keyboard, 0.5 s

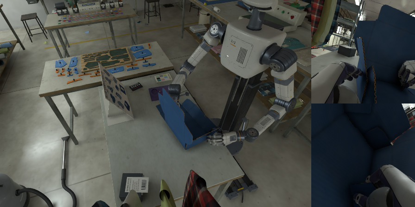R 88 984 806, -29 95 -8, 32 1 -95, 0, tips 24 44 123, 20 55 125, 3 46 122, -12 45 119, -25 49 108. L 324 963 672, -75 43 51, 66 36 66, 96, tips 15 12 123, 21 -103 125, 4 -106 125, -13 -107 122, -27 -102 104. Base. Camera 1799, -3 71 70, 100 4 0

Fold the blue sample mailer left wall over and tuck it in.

R> middle 0 -1 -1 little 1 0 0 L> r1 thumb 1 0 -1 index 0 6 2
